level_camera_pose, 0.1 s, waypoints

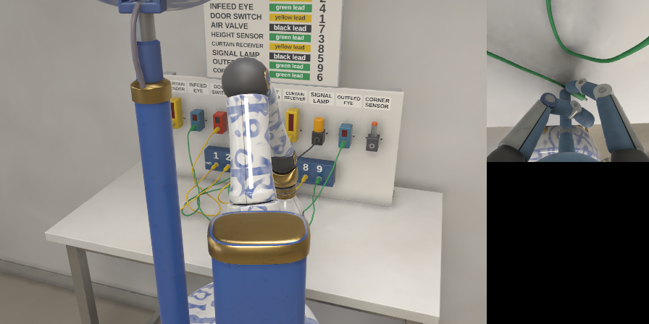R 106 762 1132, 8 99 -8, 72 -11 -68, 13, tips 0 28 100, 8 0 141, -8 -1 141. Base. Camera 781, -1 41 91, 100 2 0
R527691533508599492572489432013t500500500i500500500m500500500 B500500500

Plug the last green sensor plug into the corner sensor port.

R529681536508599493580490441011i487498492m514500492 B500499500
